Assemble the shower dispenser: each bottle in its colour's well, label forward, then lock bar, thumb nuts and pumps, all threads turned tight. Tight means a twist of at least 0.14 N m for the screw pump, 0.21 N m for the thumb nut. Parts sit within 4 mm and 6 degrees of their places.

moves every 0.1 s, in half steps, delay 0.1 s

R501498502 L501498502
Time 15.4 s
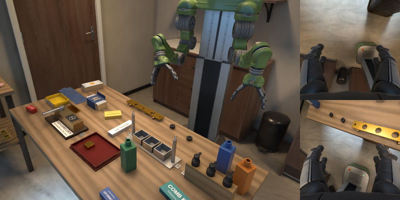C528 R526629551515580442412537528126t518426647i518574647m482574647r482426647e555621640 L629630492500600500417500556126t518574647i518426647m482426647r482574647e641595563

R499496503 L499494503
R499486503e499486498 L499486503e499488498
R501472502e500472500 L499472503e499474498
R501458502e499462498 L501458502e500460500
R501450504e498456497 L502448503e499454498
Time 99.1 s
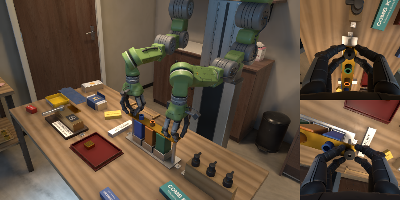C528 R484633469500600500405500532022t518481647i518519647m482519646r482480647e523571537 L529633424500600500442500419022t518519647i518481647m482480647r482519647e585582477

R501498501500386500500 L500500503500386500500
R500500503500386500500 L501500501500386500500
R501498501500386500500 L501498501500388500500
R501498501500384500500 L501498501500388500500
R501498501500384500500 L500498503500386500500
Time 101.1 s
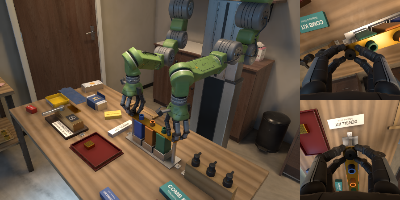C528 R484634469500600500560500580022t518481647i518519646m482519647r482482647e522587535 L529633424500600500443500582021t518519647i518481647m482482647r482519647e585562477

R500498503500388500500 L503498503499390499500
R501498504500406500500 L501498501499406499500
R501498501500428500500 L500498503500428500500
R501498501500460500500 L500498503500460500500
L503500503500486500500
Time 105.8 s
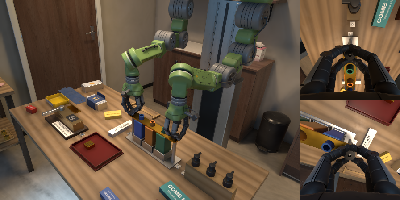C528 R484634469500600500412501547000t519495646i518506646m482509647r482490646e523566537 L529634424501600501420501439000t520501645i518493646m482497645r482505645e583589476

R501496504500594500500 L500494500500594500500
R501496501500572500500 L500496500500572500500
R501496501500540500500 L500494500499540501500
Rt499509496i500487494m500484493r500514494
Rt499507497i500489495m500487494r500511495 L500496500501502501500
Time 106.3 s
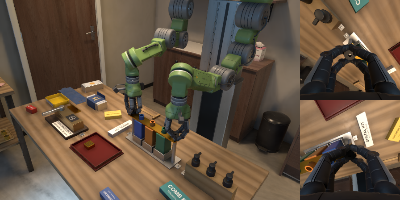C528 R484634470500600500459500591000t519495646i518506646m482509647r482490646e523563536 L529634424501600500400501501000t520501645i518493646m482497645r482505645e583592476

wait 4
R504496501
hold
Rt500508496i500488494m500485493r500513494
Rt500509495i500486493m500484492r500514493
Rt500510494i500485492m500482491r500516492
Ri500484492m500481491r500517493
R503494500t499510495 L501498501500500500500
hold
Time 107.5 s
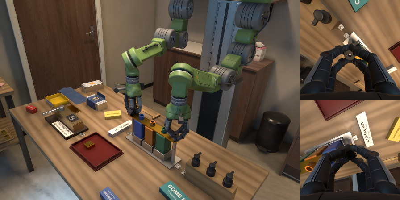C528 R484634470500600500458500591000t519495645i518506646m482509647r482490646e523563536 L529634424500600501400500502000t520501645i518493646m482497645r482505645e583592475

Rr500517492
hold
L501498501500500500500
hold
Lt498493496i500516492m500513493r500487493
Ri500485492 Lt498493495
Rt499509495i500486492m500482491r500516492 Lt499494495i500515492m500512493r500488493
Rt499502497i500493495m500489494r500510495 L501496501500496500500t499501498i500507496m500503496r500496497
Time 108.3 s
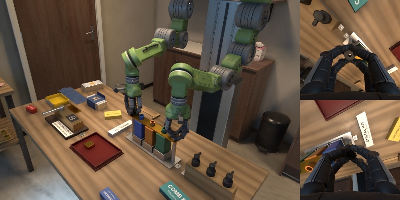C528 R484634469500600500458500591000t519495646i518507646m482509647r482490646e523563536 L529634424501600500400501503000t520502645i518493645m482497645r482505644e583592475

Rt500491500i500506499m500501498r500499499 L500494500499494501500t499512500i500493500m500490500r500509500
R504494501499496501500t500485501i500513501m500508500r500492500 L500494500499492501500t499519502i500485502m500482502r500516502
R504494501499486501500t500485502i500514502m500509500r500492501 L500494500499484501500t499518502i500484502m500481503r500518503
R503498503500458500500i500511502m500508500r500493501 L501498501501458501500t499510501m500486502r500512502
R501500501500430500500t500498501i500504501m500504501r500497501 L503500503501430501500t499502501i500497501m500495501r500504501
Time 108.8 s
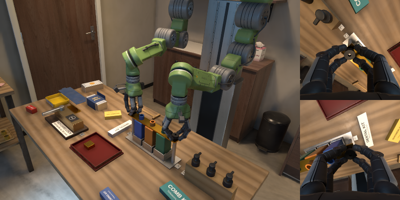C528 R484633469500600499450501587022t519481646i518519646m482517646r482483646e523563537 L529633424500600500400500492026t519521646i518480647m482480646r482520646e583591475

R500500503500408500500t500501500i500499500m500501500r500499500 L501500501500406500500t500498500i500501500m500501500r500499500
R500500503501396501500i500498500m500499500 L500500503500392500500m500503500r500498500
R500500503500390500500 L501498504500388500500t500498500i500502500m500503500r500498500
R501500504500388500500 L503498503500388500500r500498500
R503498503500388500500t500501500i500499500 L501498501500388500500i500502500
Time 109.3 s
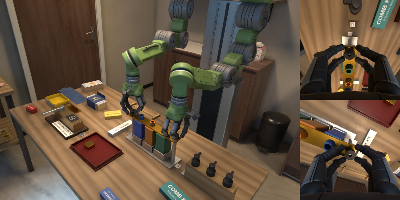C528 R484633469500600500403500524023t519480646i518519647m482519647r482481647e523566536 L529634424500600500438500421025t519520646i518479647m482479647r482521646e584588476

R503498503500388500500 L500498503500388500500t500499500m500501500
R501498501500390500500 L501498501500388500500r500499500
R500500503500390500500 L501498501500388500500t500499500m500501500r500499500
R500498500500388500500 L501498501500388500500m500501500r500499500
R500498503500388500500 L500498503500388500500
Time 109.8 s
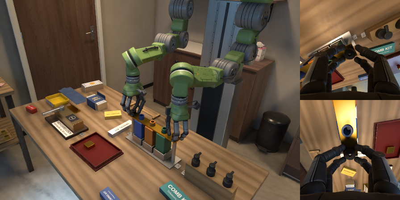C528 R484633469500600500438500421021t519481646i518519647m482519646r482481647e523571536 L529633424500600500547500412022t518519646i518481647m482481647r482519646e585582477

R500498503500388500500 L501498504500388500500
R503500503500390500500 L503498503500386500500
R503500503500390500500 L501498501500386500500
R501498501500388500500 L501498501500388500500
R500498503500388500500 L500498503500388500500
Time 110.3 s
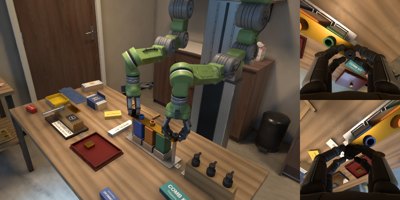C528 R484633469500600500527500404021t519481646i518519647m482519646r482481647e523574536 L529633424500600500599500488022t518519646i518481647m482481647r482519646e585578477

R501498501500390500500 L500498503500388500500
R501498501500390500500 L501500501499388501500
R501498501500388500500 L501498501499388501500
R500498503500388500500 L501498501500386500500
R500498503500390500500 L501498501500388500500
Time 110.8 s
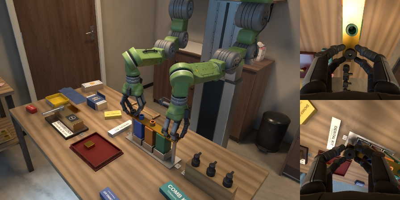C528 R484633469500600500597500475021t519481646i518519647m482519646r482481647e523578536 L529634424500600500560500580022t518519646i518481647m482481647r482519646e585572478

R501500501500390500500 L501498501500388500500
R501500501500388500500 L500498503500388500500
R501498501500388500500 L500498503500388500500
R503498503500388500500 L503498503500388500500
R503498503500390500500 L503498503500388500500
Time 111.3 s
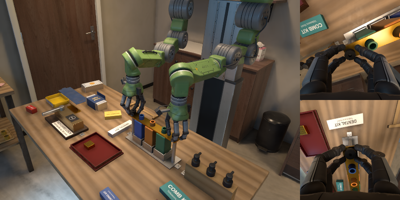C528 R484633469500600501570500571021t519481646i518519647m482519646r482481647e522582535 L529634424500600500460500592022t518519646i518481647m482481647r482519646e585567477

R500498503500394500500 L500498503499392499500
R500498503499408499500 L500498503499408499500
R500498503499430499500 L501498501500430500500
R501498501499464501500 L501498501499462501500
hold
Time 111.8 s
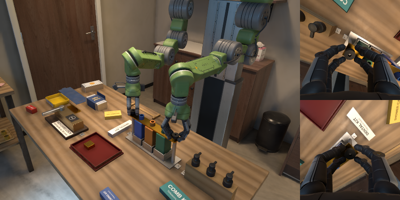C528 R484633469500600500489500599021t519481646i518519647m482519646r482481647e522585535 L529633424500600500403500526022t518519646i518481647m482481647r482519646e585562477

R503500503500500500500
hold
Rt500503500i500496500m500497500r500503500 Lt500497500i500504500m500504500r500497500
Rt500505500i500495500m500495500r500505500 Lt500496500i500506500m500505500r500495500
Ri500495500 Lt500496500i500506500m500505500e497512494
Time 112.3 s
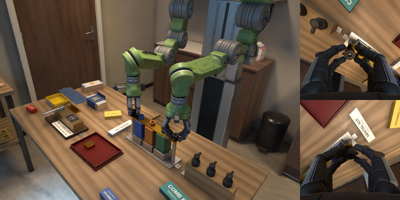C528 R484633469500600500484500599018t519483646i518517647m482517646r482483647e522586535 L529633424500600500402500521019t518517646i518483647m482483647r482518646e585563477

Rt500505500i500495500m500495500r500505500 L501498501500502500500t500496500i500506499m500506499r500495500
R500498503500502500500t500505500i500495500m500495500r500505500 Lt500496500i500506499m500506499r500495500
Rt500505500i500495500m500495500r500505500 L500498503500502500500t500496500i500506500m500501500r500495500
R501498501500504500500t500505500i500494500m500495500r500505500 L500498503500504500500t500496500r500495500
R501498501500506500500t499505500i500494500m500494500r500505500 L500498503500506500500t500496500i500502500r500501500
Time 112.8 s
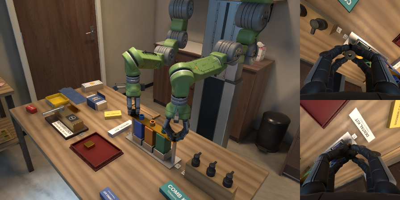C528 R484633469500600500486500599004t519490647i518510647m482511647r482490647e522585535 L529633424500600500403500523004t519511646i518491647m482487647r482511647e585563477

R501498501500516500500t499505500m500494500r500506500 L500500503500516500500t500495500i500500499
R501500501500542500500t500504498i500493497m500494497r500505498 L501500501500542500500t500495500r500501499
R501500501500570500500t500509496i500485493m500486493r500513494 L503498503500570500500t500499499i500504499m500503499r500497499
R501500501500594500500t500514493i500479489m500479489r500519490 L503498503500592500500t500495497i500512496m500510496r500489496
R501498501499606501500t500514493i500479489m500479490r500519490 L503500503500604500500t500492495i500518492m500516493r500482493
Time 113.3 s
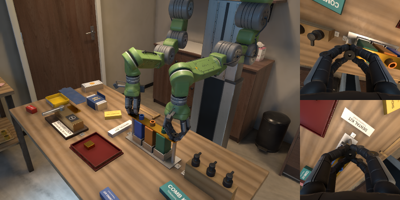C528 R484634469500600500525500597000t519495646i518506647m482508647r482494646e522584535 L529633424500600500419500559000t519507646i518491647m482488647r482512647e585564477

R501498501499612501500 L501500501500610500500t500489495i500519491m500517492r500481491
R501496501500612500500i500481490 L501498501500610500500
R501496501500612500500 L501496501500610500500
R501496501500614500500 L501496501500612500500t499492496r500484493
R501496501500614500500 L501496501500612500500i500516492m500514494
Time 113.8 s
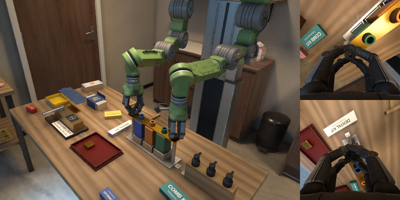C528 R484634469500600500596500527000t520496646i518505646m482505646r482495646e523580536 L529634424501600500508500600000t520503645i518496645m482494645r482507645e585568477

R501496501500614500500 L501496501500612500500
R501496501500614500500 L501496501501610501500
R501496501500612500500 L501498501501610501500
R501496501500612500500 L501498501500610500500
R501496501500612500500 L501496501500610500500
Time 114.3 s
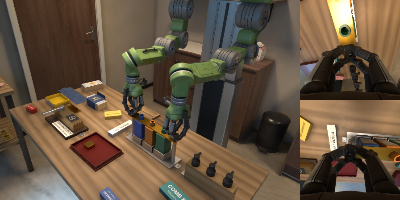C528 R484634469500600500570500429000t520497645i518504646m482505646r482495646e523574536 L529634424500600500590500544000t520503645i518496645m482494645r482507646e585573477

R501496501500614500500 L501496501500612500500
R501496501500614500500 L501496501499612501500
R501496501500612500500 L501498501499610501500
R501496501500612500500 L501498501500610500500
R501496501500614500500 L501496501500610500500
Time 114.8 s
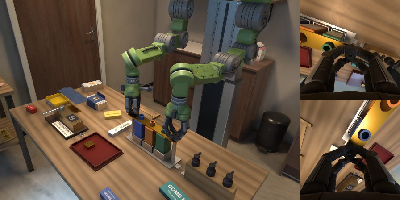C528 R484634469501600500473500404000t520497645i518504646m482505646r482495646e523569536 L529634424500600500583500445000t520503645i518496646m482494645r482507646e585577478

R501496501500614500500 L500496500500612500500
R503496503500612500500 L500498500500610500500
R503496503500612500500 L500496500500610500500
R503496500500614500500 L500496500500612500500
R503496500500612500500t498511495 L500496500500610500500
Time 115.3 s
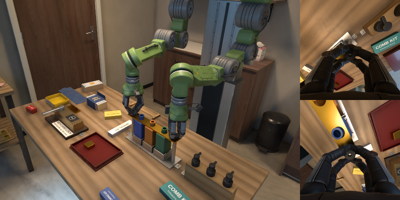C528 R484634469501600500403501477000t520497645i518504646m482505646r482495646e523564536 L529634424500600500495500400000t520503645i518496646m482494645r482506645e585581477

R503496500500612500500 L500496500499610501500
R503496500500614500500 L500496500500610503500
R503496500499614501500 L499496501500612500500
R503496500499610501500 L499496501500608500500
R503496500500592500500 L499496501500590500500
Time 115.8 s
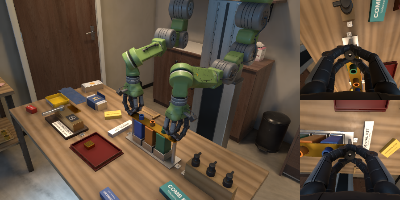C528 R484634470500600500432500573000t520497646i518505646m482505646r482495646e523562536 L529634424501600500411501454000t520503645i518496646m482494645r482506645e584585476

R503496500500568500500 L499496501499568501500
R503496500500536500500 L500496503499538501500
R503496500500512500500
Re500546500 Le490534487
Le490534487
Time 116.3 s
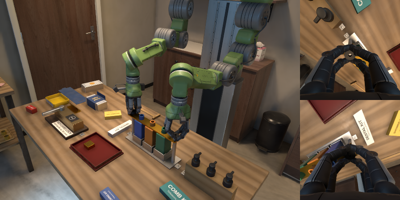C528 R484634469500600500469500595000t520497646i518505646m482506646r482495646e523562536 L529634424500600500400500494000t520503645i518496646m482494645r482506645e584587476

R501496501 Le490534487
Le490534487
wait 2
Rt499510495i500482491m500483491r500517492 Lm500513493
Rt499501498i500492495m500493495r500507496 L499496501500498500500t499500499i500506496m500504497r500494496
R501496501500494500500t499486500i500510499m500509499r500490499 L499496501500496500500t499514501i500489500m500490500r500510500
R501496501500486500500t499477501i500521500m500520500r500479500 L501496501500488500500t499522502i500479501m500481501r500519501
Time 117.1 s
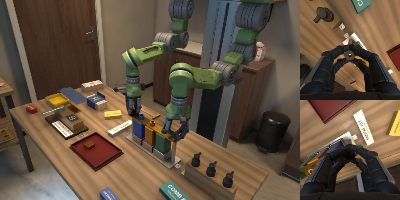C528 R484634470500600500468500595000t520496645i518505646m482506646r482494646e523568537 L529634424500600500400500493000t519504645i518494646m482493645r482507645e584587476

R501496501497460500500t499477502i500522501m500521501r500478501 L501496501500462500500t499522502i500478501m500480502r500521502
R503498503500434500500t499487501i500518501m500519501r500482501 L503500503500432500500t500512501i500483501m500483502r500516502
R503500503500414500500t499496500i500507500m500507500r500494500 L503500503500410500500t500504500i500494500m500494500r500506500
R501498501500402500500t499500500i500501500m500501500r500499500 L500498503500396500500m500499500
R500500503500398500500t500501500m500498500r500502500 L500498503500390500500t500499500i500501500m500502500r500499500
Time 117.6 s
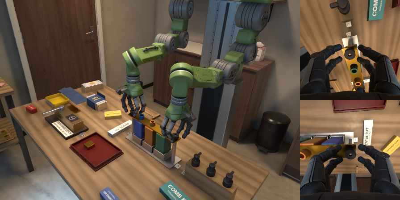C528 R484634469500600500417500556039t518473647i518528647m482528646r482472646e523571537 L529633424500600500426500433039t519527647i518472647m482472646r482527647e584584476

R500500503500398500500m500498500 L501500501500390500500i500501500
R500500503500398500500i500499500 L501500501500390500500
R501498501500398500500 L501498501500390500500
R501498501500398500500 L503498503500388500500
R501500504500398500500 L503498503500388500500
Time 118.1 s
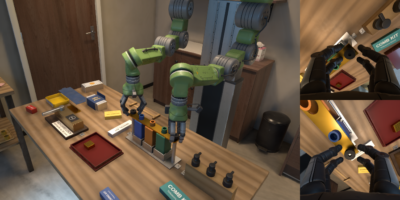C528 R484634469500600500404500474037t518473647i518527647m482527646r482474646e523573536 L529634424500600500510500400037t519526647i518473647m482473647r482527647e585580477

R501498504500398500500 L500498503500390500500
R501500501500398500500 L500498503500390500500
R500498500500398500500 L500498503500390500500
R500498503500398500500 L501498501500390500500
R497498500500398500500 L501498501500390500500
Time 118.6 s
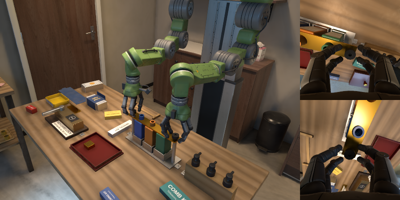C528 R484634469500600500466500406037t518473647i518527647m482527646r482474646e523577536 L529634424500600500591500458037t519526647i518473647m482474647r482527647e585575477

R493498496500400500500 L501498501500390500500
R490498493500406500500 L500498503500388500500
R489500494500418500500 L500498503500388500500
R489500494500442500500 L501498501500390500500
R491498494500466500500 L501498501500390500500
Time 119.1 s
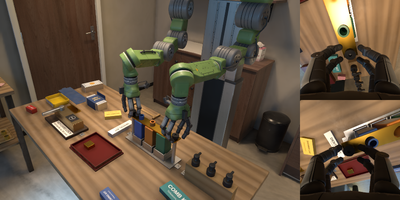C528 R482634468500600501548500412037t518473647i518527647m482527646r482474646e521579534 L529634424500600500582500557037t519526647i518474647m482474647r482527647e585570477

R496498499500484500500 L501498501500390500500
L503498503500390500500
R501498501 L507498507500388500500
L510498510500390500500
L511498511499402499500
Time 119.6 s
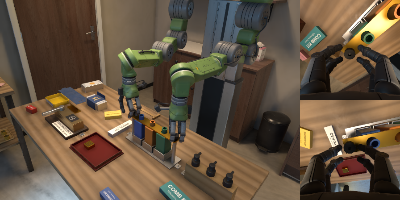C528 R480634467500600501557500418037t518473647i518527647m482527646r482474646e520579533 L530634425500600500492500600037t519526647i518474647m482474647r482527647e585565478

L511498511499418499500
L511500511500442500500
L513500510500464500500
L509500506500484500500
L504498504500496500500
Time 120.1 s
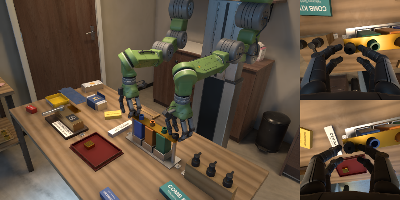C528 R480634467500600501557500418037t518473647i518527647m482527646r482474646e520579533 L533634427500600500439500579037t519526647i518474647m482474647r482527647e588562480

hold
hold
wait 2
R501500504
hold
R500500503
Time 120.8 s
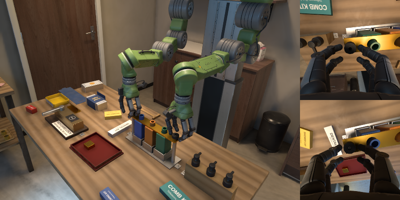C528 R480634467500600501557500418037t518473647i518527647m482527646r482474646e520579533 L533634427500600500439500579037t519526647i518474647m482474647r482527647e588562480

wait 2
Rt500503500i500497500m500498500r500502500 Lt500497500i500503500m500503500r500497500
Rt500509500i500491500m500492500r500508500 Lt500491500i500508500m500509500r500491500
Rt500513500i500488500m500488500r500511500 Lt500488500i500512500m500512500r500487500
Rt500512500i500488500m500488500r500511500 L501500501500502500500t500488500i500512500m500512500r500487500
R501500501500502500500t500505498i500493498m500495499r500505499 Lt500495497i500507497m500506497r500494497
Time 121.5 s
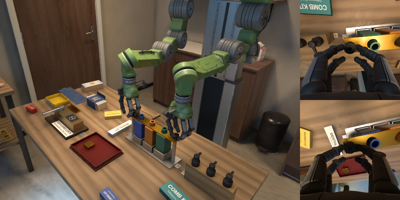C528 R480634467500600501557500418024t518480648i518521647m482518647r482482646e520579533 L533634427500600500439500579025t519520648i518479647m482482647r482517647e588562480

Rt500515492i500478490m500484492r500516492 Lt500485493i500522490m500517491r500483491
Rt500524487i500465481m500473484r500527485 Lt500476487i500535480m500527483r500473483
Rt500528485i500462478m500472483r500527483 L501498501500502500500t500480490i500528486m500518490r500482490
R501498504499504501500t500530485i500461478m500478487r500522487 L501498501t500479490i500529486
R501498504499508501500i500462479 L501498501500506500500t500477489i500532484m500517491r500483491
